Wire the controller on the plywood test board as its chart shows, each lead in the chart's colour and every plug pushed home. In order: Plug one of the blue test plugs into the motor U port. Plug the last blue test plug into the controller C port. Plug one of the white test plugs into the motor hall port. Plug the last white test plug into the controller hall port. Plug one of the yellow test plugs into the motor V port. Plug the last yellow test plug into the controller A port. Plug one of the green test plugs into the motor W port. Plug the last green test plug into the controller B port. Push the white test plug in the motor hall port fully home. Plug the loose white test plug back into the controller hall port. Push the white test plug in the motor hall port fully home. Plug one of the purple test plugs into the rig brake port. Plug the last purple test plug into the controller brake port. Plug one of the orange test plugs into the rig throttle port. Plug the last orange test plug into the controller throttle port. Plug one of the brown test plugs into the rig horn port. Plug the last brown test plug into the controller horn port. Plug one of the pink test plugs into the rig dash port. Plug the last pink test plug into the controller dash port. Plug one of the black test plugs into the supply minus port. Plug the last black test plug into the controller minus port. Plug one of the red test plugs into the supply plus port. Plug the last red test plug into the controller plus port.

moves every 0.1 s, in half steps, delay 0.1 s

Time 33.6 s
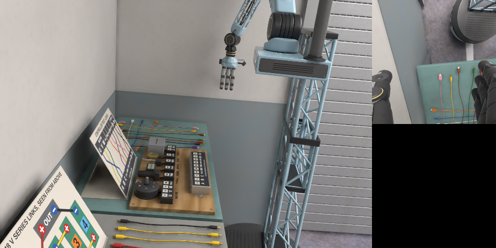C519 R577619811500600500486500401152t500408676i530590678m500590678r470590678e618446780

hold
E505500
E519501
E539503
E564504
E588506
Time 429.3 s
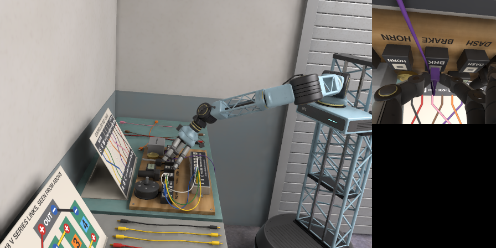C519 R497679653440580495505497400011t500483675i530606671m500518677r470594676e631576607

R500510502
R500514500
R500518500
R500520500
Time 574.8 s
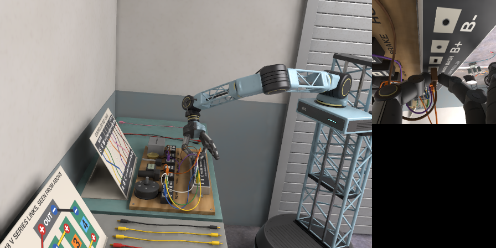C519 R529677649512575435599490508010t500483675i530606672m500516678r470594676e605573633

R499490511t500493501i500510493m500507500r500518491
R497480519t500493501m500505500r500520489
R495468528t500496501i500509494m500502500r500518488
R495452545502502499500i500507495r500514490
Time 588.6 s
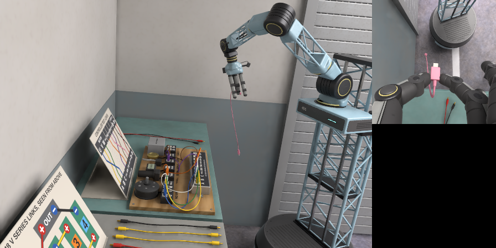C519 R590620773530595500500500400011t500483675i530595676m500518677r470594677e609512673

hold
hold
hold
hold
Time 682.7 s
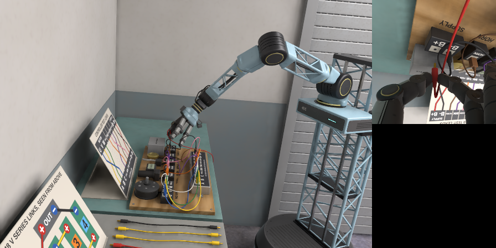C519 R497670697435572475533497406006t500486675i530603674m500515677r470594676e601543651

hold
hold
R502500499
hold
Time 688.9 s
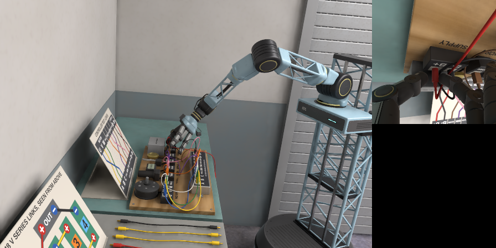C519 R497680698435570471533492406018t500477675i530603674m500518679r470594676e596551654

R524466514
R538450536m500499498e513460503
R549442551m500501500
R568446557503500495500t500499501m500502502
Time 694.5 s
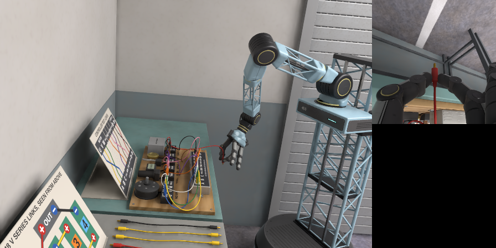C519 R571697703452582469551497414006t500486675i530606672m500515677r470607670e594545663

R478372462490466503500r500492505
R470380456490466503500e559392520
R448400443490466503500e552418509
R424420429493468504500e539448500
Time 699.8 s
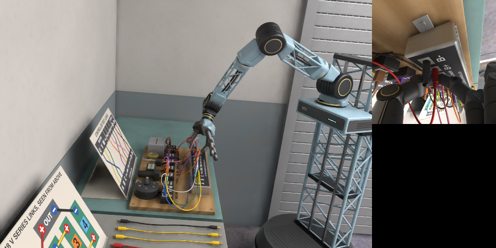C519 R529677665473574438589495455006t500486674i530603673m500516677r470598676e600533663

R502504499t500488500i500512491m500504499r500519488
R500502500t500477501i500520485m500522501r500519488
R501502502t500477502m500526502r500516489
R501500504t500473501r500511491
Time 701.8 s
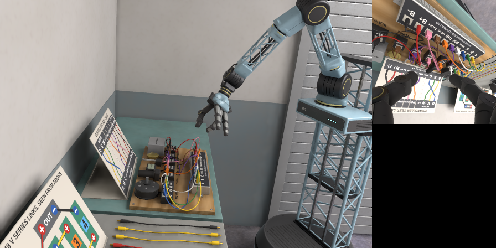C519 R536640654453581466552494415059t500458676i530625657m500540678r470625657e638496652

R505492449507538494500e545486476
R504496462505528495500e526488495
R504496468503524497500e514486513
R505496470503524497500e508486514
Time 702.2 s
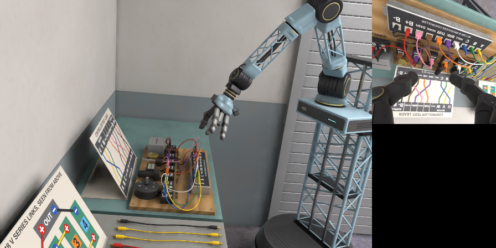C519 R537639645449584482527496404059t500458676i530625657m500540678r470625657e647493647

R503496472503520497500e513496493
R502496475503516497500e521510468
R503498479503514497500e530520447
R503498481501514498500e536530433
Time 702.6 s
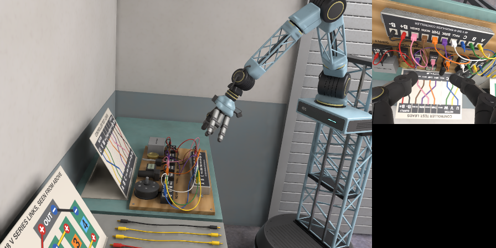C519 R538638639449586492513498401059t500458676i530625657m500540678r470625657e650492646

R503498479501516498500e542538423
R503498479504516499500
R502496483504514499500
R502498491
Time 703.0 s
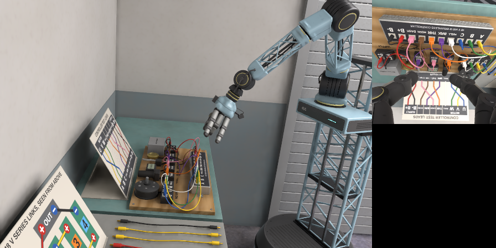C519 R538637635450587498502499400059t500458676i530625657m500540678r470625657e659500631

hold
hold
hold
hold
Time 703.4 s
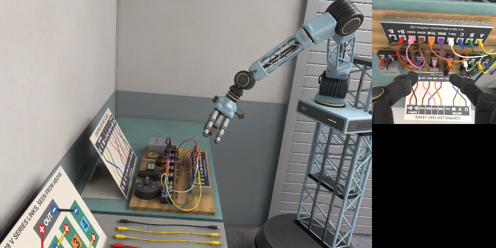C519 R538637635450587500500500400059t500458676i530625657m500540678r470625657e662503626

hold
hold
hold
hold
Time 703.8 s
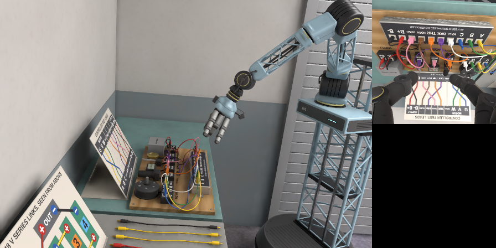C519 R538637635450587500500500400059t500458676i530625657m500540678r470625657e662503626

hold
hold
hold
hold
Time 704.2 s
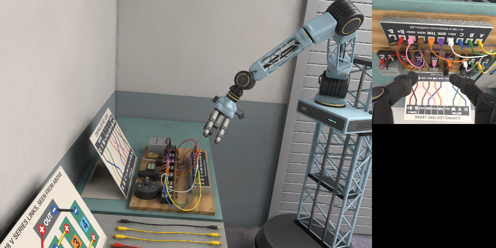C519 R538637635450587500500500400059t500458676i530625657m500540678r470625657e662503626

hold
hold
hold
hold
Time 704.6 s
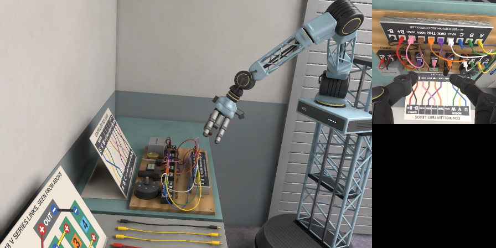C519 R538637635450587500500500400059t500458676i530625657m500540678r470625657e662503626

done
